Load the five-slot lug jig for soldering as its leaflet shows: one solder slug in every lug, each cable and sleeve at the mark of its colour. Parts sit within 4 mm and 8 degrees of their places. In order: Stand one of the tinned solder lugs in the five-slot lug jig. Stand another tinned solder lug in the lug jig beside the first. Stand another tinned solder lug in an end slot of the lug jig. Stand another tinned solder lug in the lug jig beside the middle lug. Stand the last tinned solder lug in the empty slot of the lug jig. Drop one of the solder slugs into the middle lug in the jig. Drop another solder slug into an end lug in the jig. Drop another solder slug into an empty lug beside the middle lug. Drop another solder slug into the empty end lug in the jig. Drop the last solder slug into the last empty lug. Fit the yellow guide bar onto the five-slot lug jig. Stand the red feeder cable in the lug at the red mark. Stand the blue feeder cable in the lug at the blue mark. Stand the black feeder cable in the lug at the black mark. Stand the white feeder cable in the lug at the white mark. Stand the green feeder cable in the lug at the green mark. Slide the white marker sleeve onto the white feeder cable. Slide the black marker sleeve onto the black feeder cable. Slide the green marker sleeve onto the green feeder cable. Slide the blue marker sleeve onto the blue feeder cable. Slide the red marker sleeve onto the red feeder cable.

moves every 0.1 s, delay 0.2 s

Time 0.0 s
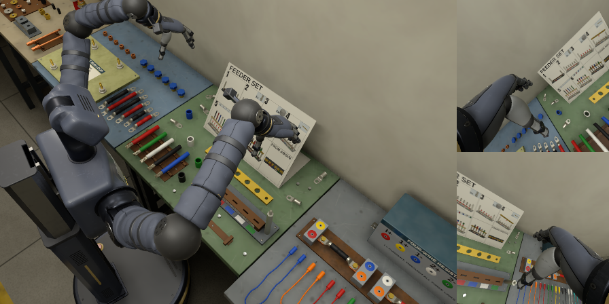C553 R530710415500600500584500554096t515488623i521606624m504606625r487607622l472604602e475679331 L456706512500600500416500446096t515512623i521394624m504394625r487393622l472396602e372695532

hold
R500500499
R501501493
R502504483501500501500
R503507473503501501500e496513477
R504512466504501502500e494518471
R502517462504499503500e495525467
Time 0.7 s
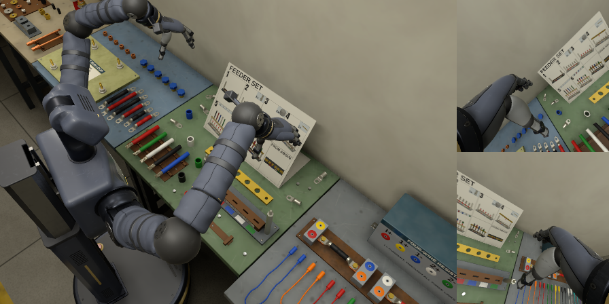C553 R531711410499600501584500554096t515488623i521606624m504606625r487607622l472604602e474683325 L456706512500600500416500446096t515512623i521394624m504394625r487393622l472396602e372695532

R500523462505497504500e496533464
R496529466506496504500e497541463
R492535473507493505500e500548466
R488538482507490505500e503551472
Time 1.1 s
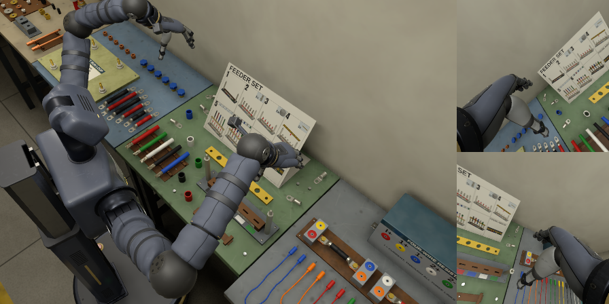C553 R531719395494599509583500556096t515488623i521606624m504606625r487607622l472604602e472697310 L456706512500600500416500446096t515512623i521394624m504394625r487393622l472396602e372695532

R485539493508488505500e506553479
R481537505508486504500e509554486
R478533514508484503500e512549495
R476528520507484502500e513544500
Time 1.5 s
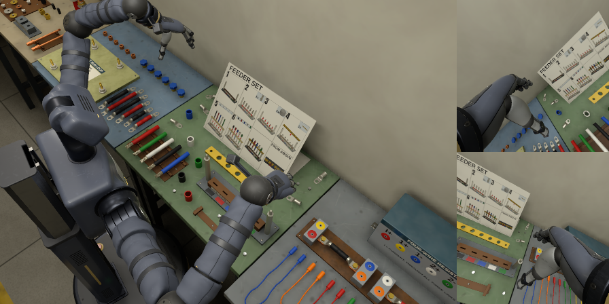C553 R525736389485597519573498568096t515488623i521606624m504606625r487607622l472604602e474721300 L456706511500600500416500446096t515512623i521394624m504394625r487393622l472396602e372695532

R476522522507485501500e515539504
R478517522506486501500e512534506
R481512519505488500500e512527508
R486507514503491500500e510519506
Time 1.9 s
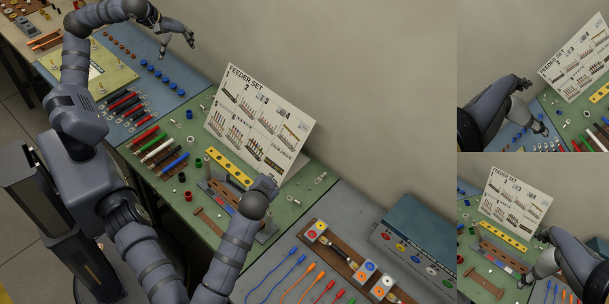C553 R514748399477594526554490584096t515488623i521606624m504606625r487607622l472604602e480738301 L456706512500600500416500446096t515512623i521394624m504394625r487393622l472396602e372695532

R491503508502495500500e505510505
R496501503501498500500
hold
hold
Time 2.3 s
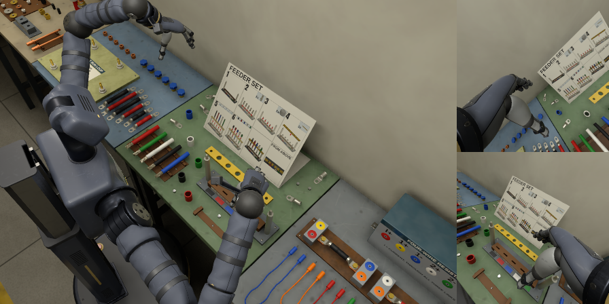C553 R510750403475593526546487588096t515488623i521606624m504606625r487607622l472604602e483743303 L456706512500600500416500446096t515512623i521394624m504394625r487393622l472396602e372695532

hold
hold
R500496500e500497500 L500497500e500497500
R500490500e500491500 L500491500e500491500
R500484500e500485500 L499484500e500484500
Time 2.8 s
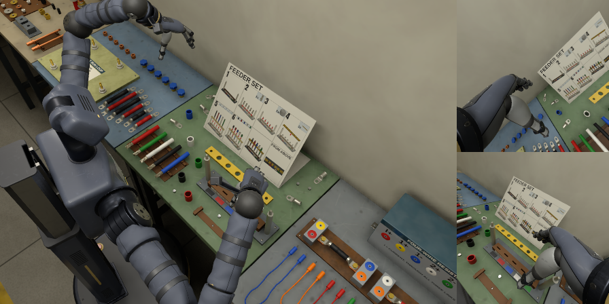C553 R510749403475593527546487588096t515488623i521606624m504606625r487607622l472604602e483743303 L456706512500600500416500446096t515512623i521394624m504394625r487393622l472396602e372695532

R500480500e501483501 L499479500e500480500
R500475500e504484504 L500474500e501477499
R500473501e505484504 L500473500e502476498
R500476501e503482502 L500477499e501478499
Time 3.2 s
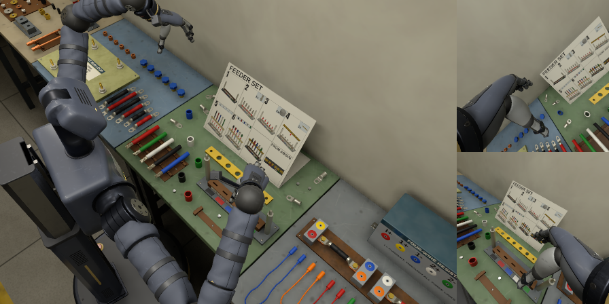C553 R510739403475593527546487588096t515488623i521606624m504606625r487607622l472604602e483736304 L456695512500600500416500446096t515512623i521394624m504394625r487393622l472396602e372687532

R500481500e499480499 L500481499e500480500
R500481500e499480499 L500481500e500480500
R499480500e500480500 L500480501e500480500
R500480500e499480499 L500481500e500481501
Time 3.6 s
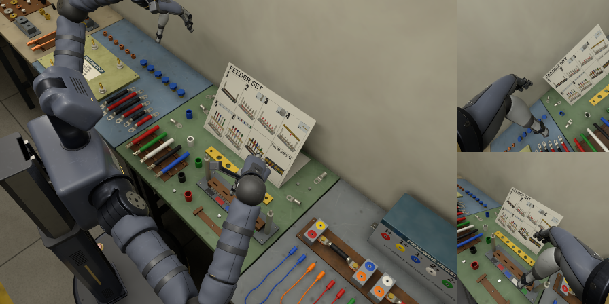C553 R510731403475593527546487588096t515488623i521606624m504606625r487607622l472604602e484728304 L456687512500600500416500446096t515512623i521394624m504394625r487393622l472396602e373677531

R500479500e500480500 L500479500e500480500
R500480500e500480500 L499480500e499480500
R500480500e500481500 L499480500e500480500
R500480500e500480500 L500480500e500480500
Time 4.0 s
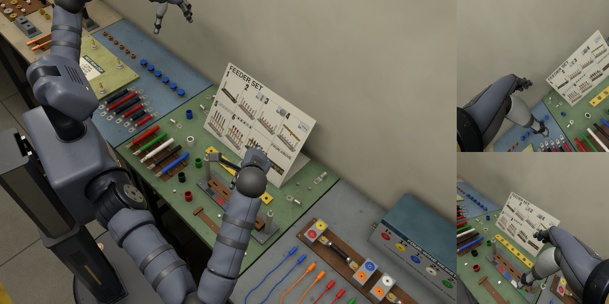C553 R510722403475593527546487588096t515488623i521606624m504606625r487607622l472604602e484719305 L456678512500600500416500446096t515512623i521394624m504394625r487393622l472396602e372669531

R500481500e499479499 L500481500e500480500
R500481500e499479499 L500481500e500480500
R500482500e498478498 L500482500e500481501
R500486500e495474495 L500486500e499482502
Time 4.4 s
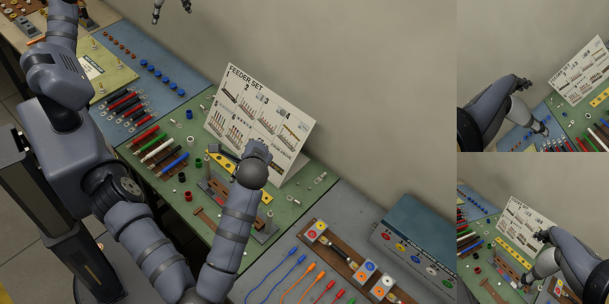C553 R510714403475593527546487588096t515488623i521606624m504606625r487607622l472604602e484710304 L456670512500600500416500446096t515512623i521394624m504394625r487393622l472396602e372660531

R499492500e496482496 L500492500e498489501
hold
R500500500
R501500500
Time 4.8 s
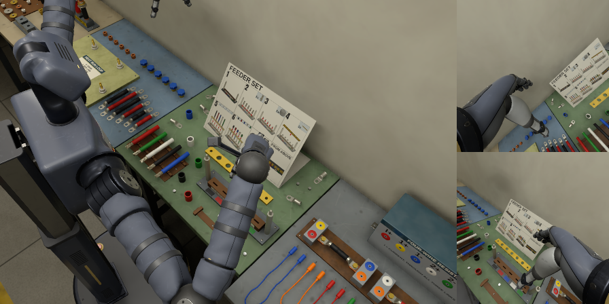C553 R509710403475593526546487588096t515488623i521606624m504606625r487607622l472604602e483703303 L456666512500600500416500446096t515512623i521394624m504394625r487393622l472396602e372655532

hold
hold
B500500495
B500500481
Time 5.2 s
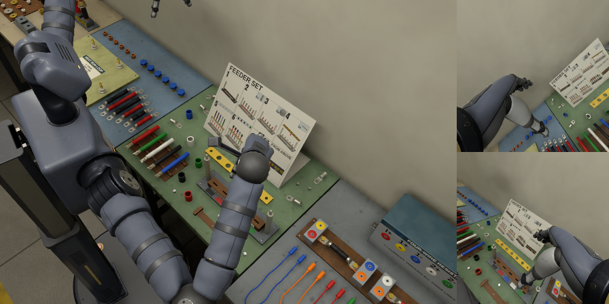C553 R510710403475593527546487588096t515488623i521606624m504606625r487607622l472604602e483704303 L456666512500600500416500446096t515512623i521394624m504394625r487393622l472396602e372655532

B500500462
R501500498 L501500498 B500500448
L502500497 B500500443
B500500449
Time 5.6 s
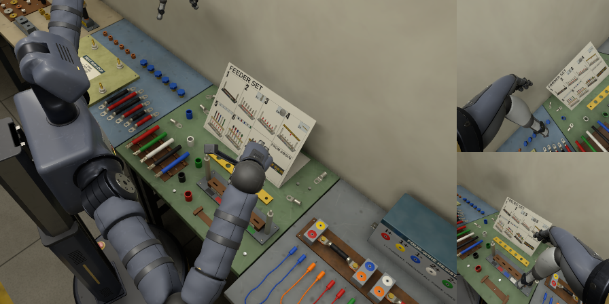C553 R509710392478593529554487583096t515488623i521606624m504606625r487607622l472604602e472703294 L466666505500600500411500454096t515512623i521394624m504394625r487393622l472396602e384655533

R499499500 B500500462
B500500482
L498500503
R500500503 L498500503
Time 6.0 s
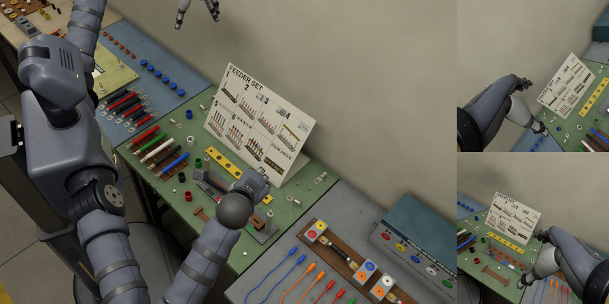C553 R506710376481593532564487576096t515488623i521606624m504606625r487607622l472604602e458703285 L478666494500600500406500465096t515512623i521394624m504394625r487393622l472396602e399655532

R500500501
hold
hold
hold
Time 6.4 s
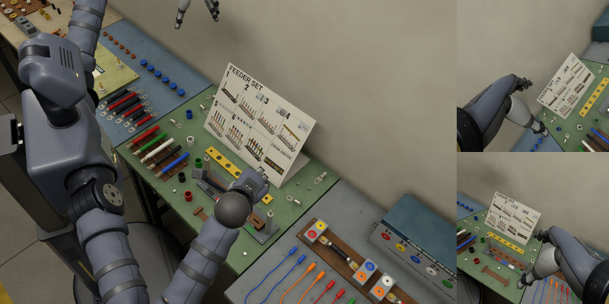C553 R507710377481593531563487576096t515488623i521606624m504606625r487607622l472604602e459703285 L477666495500600500407500464096t515512623i521394624m504394625r487393622l472396602e399655532

hold
hold
hold
hold
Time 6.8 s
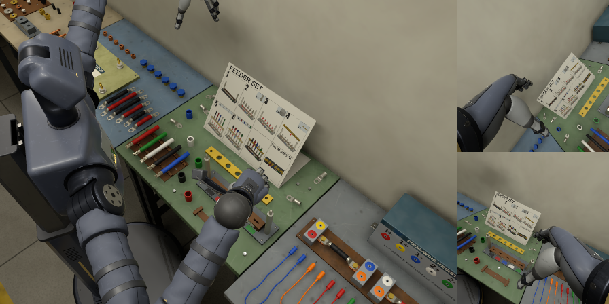C553 R506710377481593531563487576096t515488623i521606624m504606625r487607622l472604602e459703285 L477666495500600500407500464096t515512623i521394624m504394625r487393622l472396602e399655532

Li499500500m500504500
Li498500500m500524497r500516501l500505502
Li496500500m501550480r500543492l502529507
Li495500500m502555456r502562465l506558491
Lm502534457r503548448l507558463
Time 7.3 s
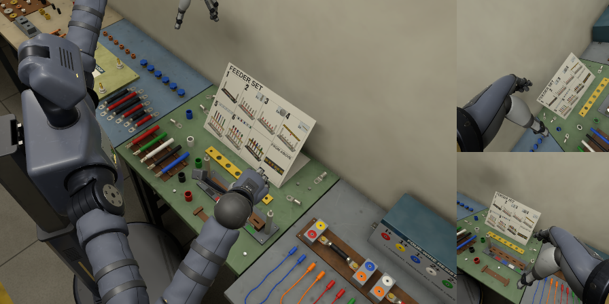C553 R506710377481593531563487576096t515488623i521606624m504606625r487607622l472604602e459703285 L477666495500600500407500464089t515512623i519394624m504421621r487413622l472405606e399655532

Lm501512474l505532455
Lm500503492r501503480l501507467
Lm500501495r500500495l500500489
Lr500499496l500500495
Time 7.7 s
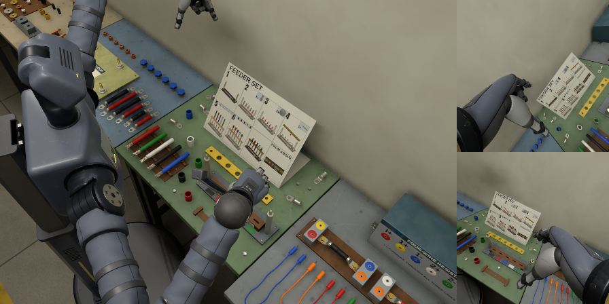C553 R506710377481593531563487576096t515488623i521606624m504606625r487607622l472604602e459703285 L477666495500600500407500464071t515512623i515396624m506457578r490460570l479461563e399655532

Ri499500500m500496500
Ri497500500m500476497r500484501l500495502 Lr500500498
Ri496500500m501449480r500456492l502471507 Lr500500499
Ri495500500m502445456r502438465l506442491
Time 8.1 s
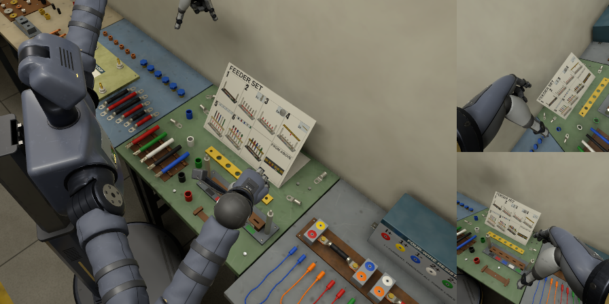C553 R506710377481593531563487576096t515488623i520606624m504598625r487603622l472603603e459703285 L477666495500600500407500464071t515512623i515396624m506456575r490460567l478461560e399655532

Rm502466457r503453448l507442463
Rm501488474r502479458l505468455
Rm501497492l501493470
Rm500499495l500500490
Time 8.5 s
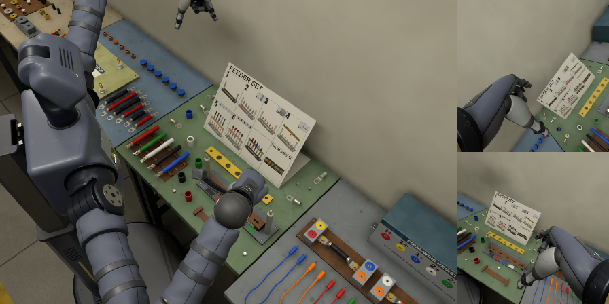C553 R506710377481593531563487576072t515488623i515605624m506544579r490540572l479538568e459703285 L477666495500600500407500464071t515512623i515396624m506456575r490460566l478461560e399655532

Rr500500498l501500498
Rr500500498l501500498
Rm500500499r500500498
Rr500500498l500500498
Rl500500498
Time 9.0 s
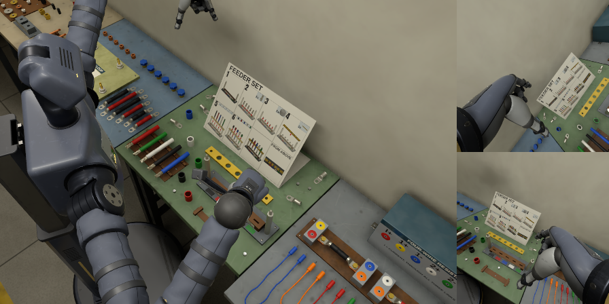C553 R506710377481593531563487576072t515488623i515605624m506543575r490540567l479539561e459703285 L477666495500600500407500464071t515512623i515396624m506456575r490460566l478461560e399655532

hold
Rr500501499
Rl500500499
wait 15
L500501501t500499500i500501500
L501506506500504500500t500491501i500509501
L501512512501508500500t500488501i500512500
L502521520501511501500t500485501
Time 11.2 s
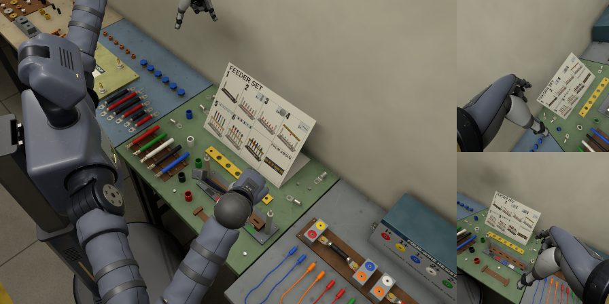C553 R506710377481593531563487576072t515488623i515605624m506543575r490540566l479539560e459703285 L477667495500600500406500466066t515509624i515402626m506456575r490460566l478461560e398656533

L504530526501515501500t500487500i500504498
L505539532502519501500t500487500i500508499
L505546534502523501500t500487500i500513500
L504551534502525502500t500488500i500513500e483533514
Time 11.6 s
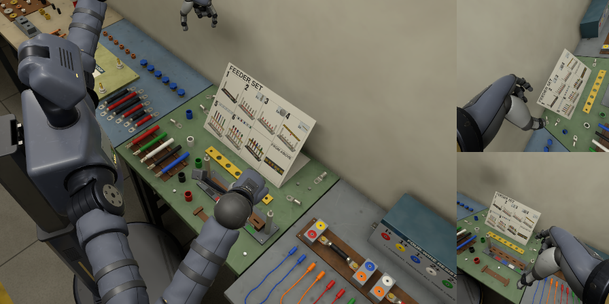C553 R507710377481593531563487576072t515488623i515605624m506543575r490540566l479539560e459703285 L479679506499600503401499488043t515492624i515412625m506456575r490460566l478461560e394668540

L504553534502527502500t500490500i500513500
L504553532503528501500t500491500i500510500
L504554531503528500500i500504500
L504555530504528498500t500498500i500503500
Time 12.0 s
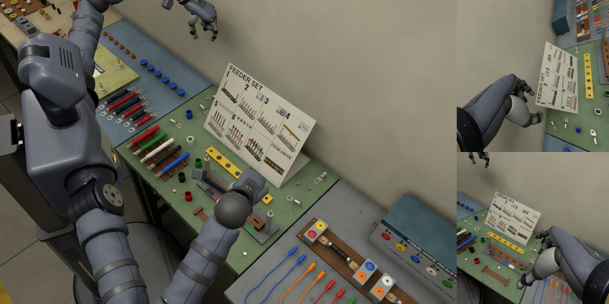C553 R506710377481593531563487576072t515488623i515605624m506543575r490540566l479539560e459703285 L480702521497600507404496527021t515479624i515429625m506456575r490460566l478461560e388682545

L503555529504528497500t500501500i500501500
L502555528505527496500t500495499i500508499m500500499r500500499l501500499e496516502
L502556527505526494500t500498500i500501500m500500499r500500499l501500500
L502557526505525492500t500493499i500506499l500500499
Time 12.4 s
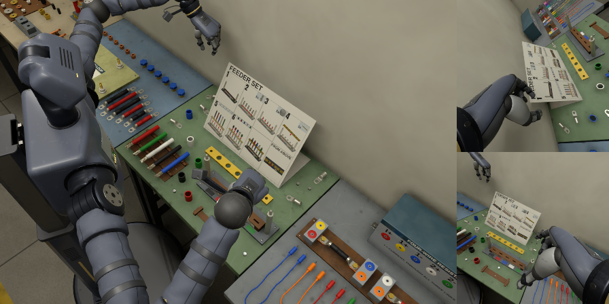C553 R506710377481593531563487576072t515488623i515605624m506543575r490540566l479539560e459703285 L482726534505599512422496563017t515476624i516432625m506456574r490460566l479461559e385691546

L502558526504524491500t500501500i500498500m500500501r500500501l500500501
L501558525504522490500
L501558524504521489500
L501559523504520489500e510519498
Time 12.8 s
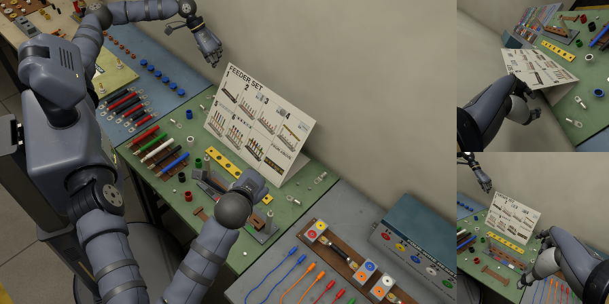C553 R507710377481593531563487576072t515488623i515605624m506543575r490540566l479539560e459703285 L483751545521597513448500585014t515473624i516433625m506457574r490460566l479461560e386700547

L502559521504518490500r500500499
L502556518504516491500
L501553515503514492500
L500545512503511494500
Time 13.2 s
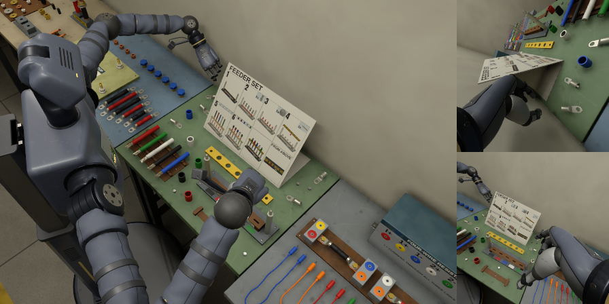C553 R507710377481593531563487576072t515488623i515605624m506543575r490540566l479539560e459703285 L485779555540591509475501597015t515475624i516432625m506456575r490460566l479461560e393710546

L500537507502509496500
L500527503
L500519501501501499500e507507496
L500509500
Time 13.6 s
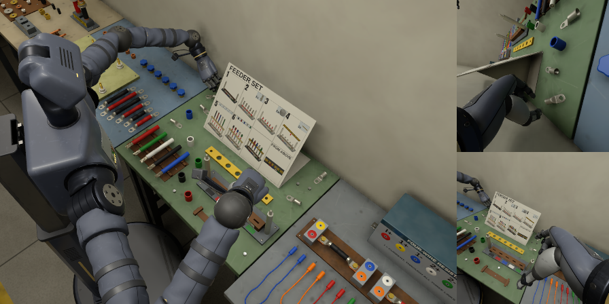C553 R507710377481593531563487576072t515488623i515605624m506543575r490540566l479539560e459703285 L485793557545589506485501599015t515475624i516432625m506456575r490460566l479461560e401720542

L500503500
hold
hold
hold
hold
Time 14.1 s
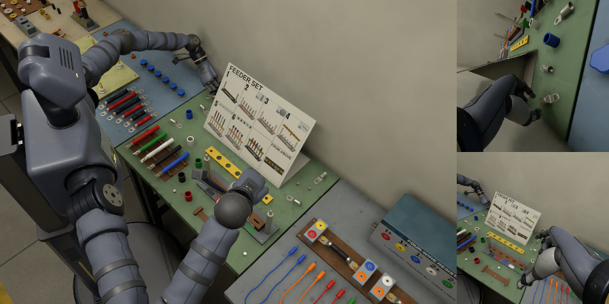C553 R506710377481593531563487576072t515488623i515605624m506543575r490540566l479539560e459703285 L485795557546589507485500599015t515475624i516432625m506456575r490460566l479461560e402720542

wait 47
L499503499500503500500
L498508497500505500500
L498511497500504500500
L498512498500503500500
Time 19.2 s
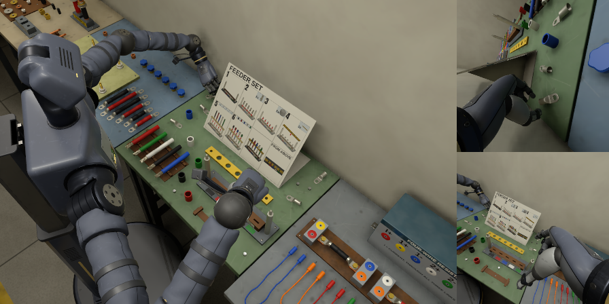C553 R506710377481593531563487576072t515488623i515605624m506543575r490540566l479539560e459703285 L485797557546589505489500599015t515475624i516432625m506456575r490460566l479461560e403721541

L499511499
L500510499500501500500
L500507500
L500505500
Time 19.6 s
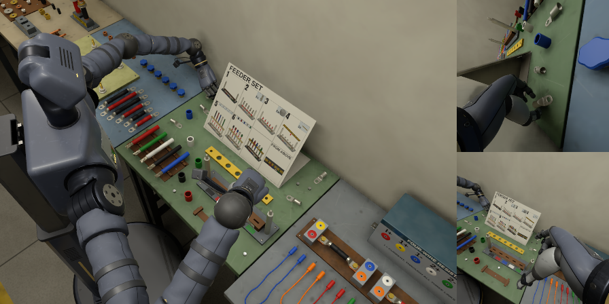C553 R506710377481593531563487576072t515488623i515605624m506543575r490540566l479539560e459703285 L484802556546589504492500600015t515475624i516432625m506456575r490460566l479461560e405724540

hold
hold
hold
hold
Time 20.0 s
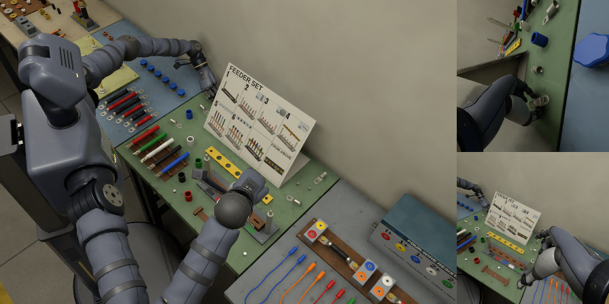C553 R506710377481593531563487576072t515488623i515605624m506543575r490540566l479539560e459703285 L484803556546589504492500600015t515475624i516432625m506456575r490460566l479461560e406725539

L500500500
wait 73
Rt500504501i500491502 Lt500497500i499502500
Rt500512502i500483502 Lt500496500
Ri500484501 Li500503500
Rt500513500i500489500 Lt500497500i500503500
Rt500509500i500489500 Lt500497500i500503500
Rt500509499i500488500 Li500503500
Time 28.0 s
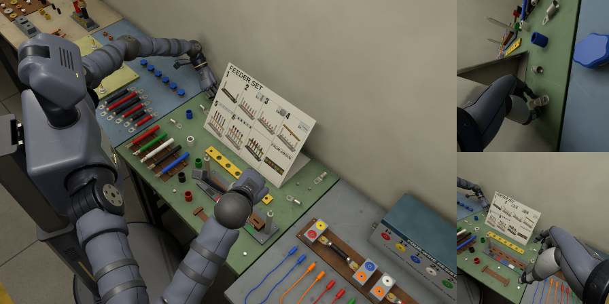C553 R506710377481593531563487576052t515499625i515588626m506543575r490540566l479539560e459703285 L484803556546589504492500600010t515471624i515435625m506457575r490460566l479461560e406725539

Rt500511500i500489500 Lt500497500i500503500
Rt500510500i500488500 Lt500497500i500504500
Rt500511500i500494500 Lt500499500
Rt500509500i500495500 Lt500498499m500500499l500500499
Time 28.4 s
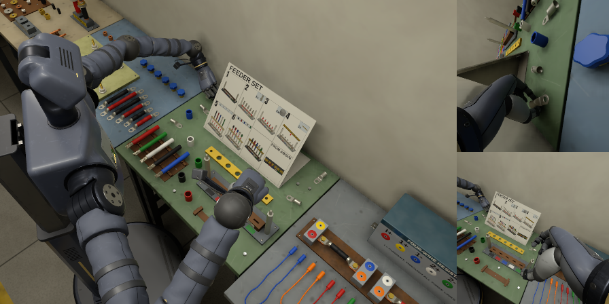C553 R506710377481593531563487576033t515512625i515575626m506543574r490540566l479539560e459703285 L484803556546589504492500600007t515468624i515437625m506457575r490460566l479461560e406725539

Rt500509500 Lt500493498i501506498m500500497r500499498l500500498
Rt500501500i500494499m500500499r500500499 Lt501491497i502508497r500500497l501500497
Rt500502500i500499500m500501500r501500500 Li501508497m500500497r500500497
Rt500502499i500497499m500501500r501500500 Lt501491498i501508498m500500497r500500497l501499497
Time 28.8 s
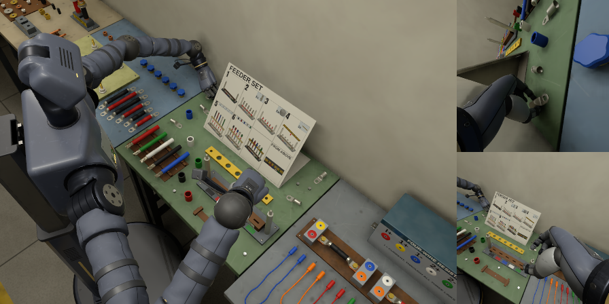C553 R507710377481593531563487576018t515523625i515568626m506543574r490540566l479539560e459703285 L484803556546589504492500600004t515467624i516440625m506456572r490459564l479461558e406725539

R500500501t500508499i500495499m500500499r500500499l500501498 L500498500m500500497r500500497
R500503508502497500500t500502500i500501500m500499500r499500500l501500500 L500491500m500500497r500500497l500500498
R500507517504493500500m500500501 L500482499m500500497r500500497l500500498
R501511529506488500500m500500501l500500501 L498475495498502498500
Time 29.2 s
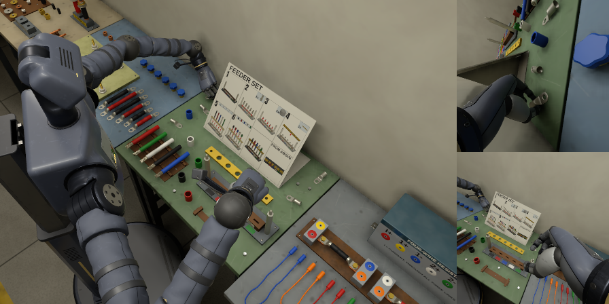C553 R507710378481593531563487577012t515527624i515564625m506544573r491540565l478539559e461706286 L484802556546589504492500600004t516467624i516440625m506456569r490460561l479460555e405724540

R501513539507483499500 L494472488495506496500m500500497r500499497l500499498
R501516548510478499500 L488472476492510492500
R500519553512474499500 L484473465489513488500m500500497l500499498e469501506
R500520555513473499500 L481475457486516486500r499499499e470513501
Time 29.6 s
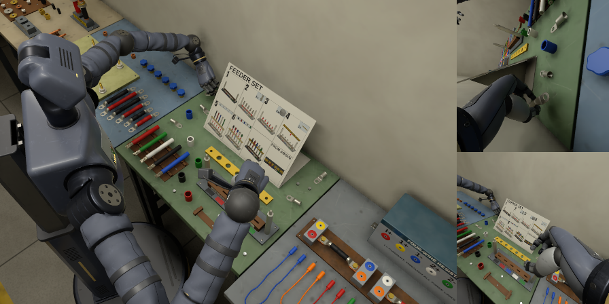C553 R507716395473589536541477588016t515525624i516568625m506544574r490540566l478539560e475723300 L482790550552586494500506600004t516467624i516440625m506456566r491459557l479460553e397720543

R499520555513473499500 L482477454484519484500e477521496
R499520556513473500500 L483480453483520483500t500492497m500499499r499499499l500499499e485524494
R499521557513473500500 L485483453482520483500e491527491
R498522559513474499500 L487483452482520484500e496532487
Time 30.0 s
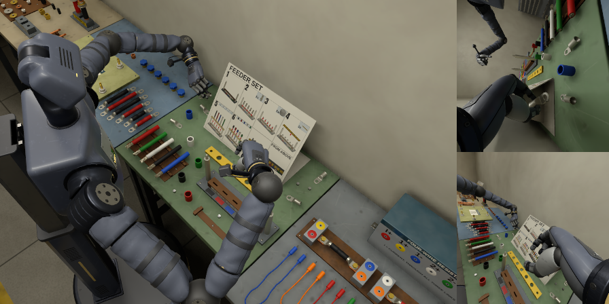C553 R506724419457582538504459591016t515525624i516568625m506544574r490540566l478539560e487738326 L475779530564568463529524593004t516466624i516439625m507456564r490458556l478459551e386727542

R496523561512476499500 L488483450483520484500e500537483
R493523561509482499500 L490482448484519484500e503541478
R490523559506489499500 L492481446484518485500e507539476
R487522554 L495480444486515487500e508532478
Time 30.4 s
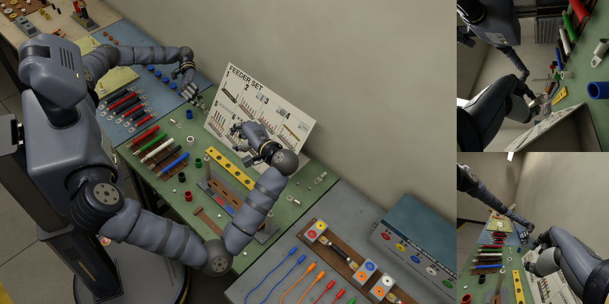C553 R504733441445576535475446580016t515525624i516568625m506544574r490540566l478539560e492743356 L470772510562543434557533575004t516466623i516439625m507455563r490458556l478458551e385742535

R483521548 L499478443490512490500e508527480
R478519534 L503476446494507494500e506520483
R474516519 L506476451e506518483
R476510506 L509478460e509514486
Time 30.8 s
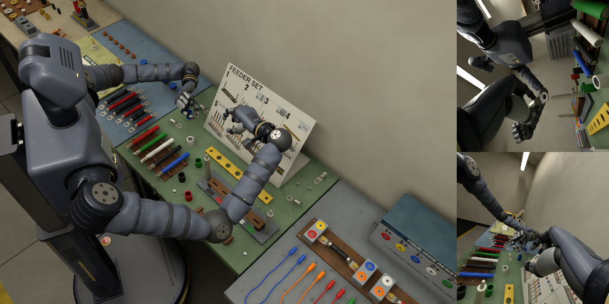C553 R497742464443575533470443576016t515525624i516568625m506544574r490540566l478539560e490746371 L468762485552519417576532556004t516466623i516439625m507455563r490458556l478458551e388753527

R481506499 L512481468e513509491
R491502498500500500500 L513486479
L511491488
L507495495
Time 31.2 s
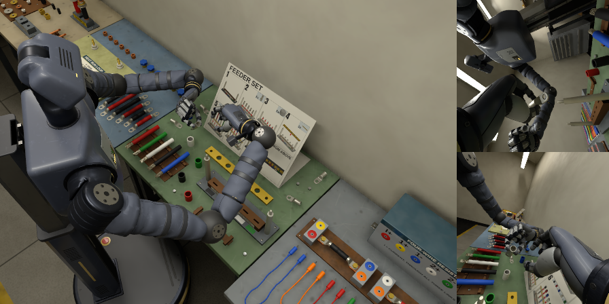C553 R488746466444576534470443577016t515525624i516568625m506544574r490540566l478539560e487750370 L473753469552518416577532555004t516466623i516439625m507455563r490458556l478458551e393758522

hold
hold
L499500500
hold
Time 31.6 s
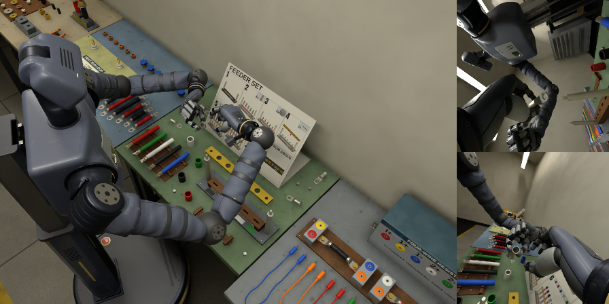C553 R488746467444576534470443577016t515525624i516568625m506544574r490540566l478539560e487750370 L475751467552518416577533555004t516466623i516439625m507455563r490458556l478458551e395758522

hold
R494500499501500497500
R488501497502500495500 Lt499492498i502509497r500499500
R484502497502500495500
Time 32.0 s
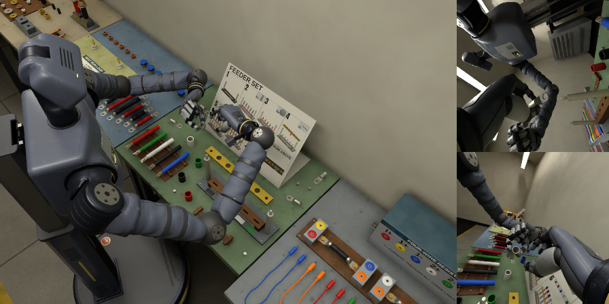C553 R487746467445576534469443576016t515525624i516568625m506544574r490540566l478539560e487751369 L475751467552518416577533555004t516466623i516439625m507455563r490458556l478458551e394758522

R484503497502500496500
R485503498
R487504498500500499500
R491503498
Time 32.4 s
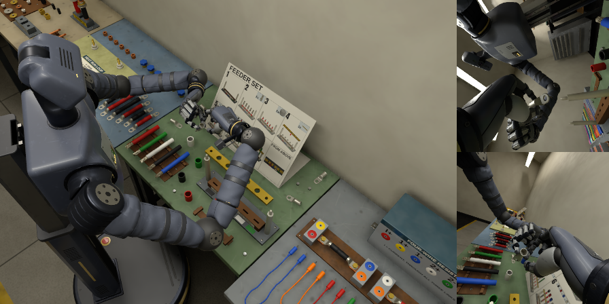C553 R480747465450578536466443575016t515525624i516568625m506544574r490540566l478539560e484754366 L475751467552518416577533555005t515467624i517440625m507455563r490457556l478458551e394758522

R494502498
R497501499
hold
hold
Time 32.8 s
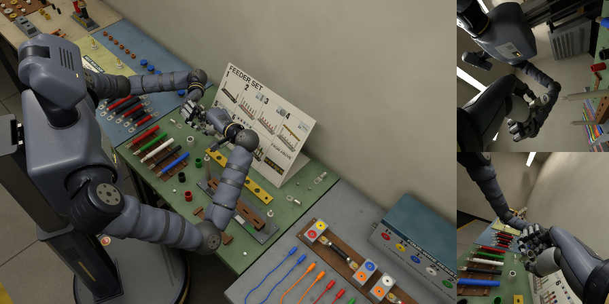C553 R478748465450579536466444575016t515525624i516568625m506544574r490540566l478539560e483755365 L475751467552518416577533555005t515467624i517440625m507455563r490457556l478458551e394758522

Rt500505500i500497500
Rt500506500i500496500 Lt501491498
Ri500496500
Rt500505500i500495500
Rt500504500i500495500
